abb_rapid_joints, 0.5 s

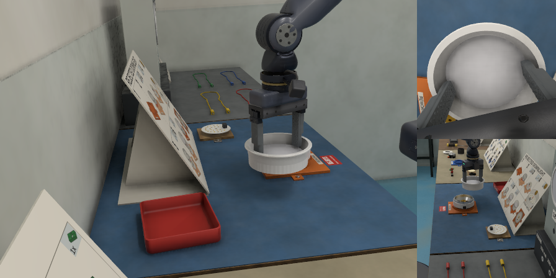R joints 13 40 88 0 52 -107, 508 -102 925, 0 0 -100, 100 8 0, 89. Torso joints 526. Base. Camera 961 537 1225, -40 -85 -34, -90 44 -5
MoveAbsJ [12.8,40.3,87.5,-0.1,52.4,-107.3], vmax, fine, tool0;
g_MoveTo 88.8;
Set_torso [525.9];
Set_base [0.0,0.0,0.0];

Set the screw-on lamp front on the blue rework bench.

MoveAbsJ [10.0,48.6,85.7,0.2,45.3,-85.7], vmax, fine, tool0;
g_MoveTo 92.2;
Set_base [0.1,0.0,0.0];
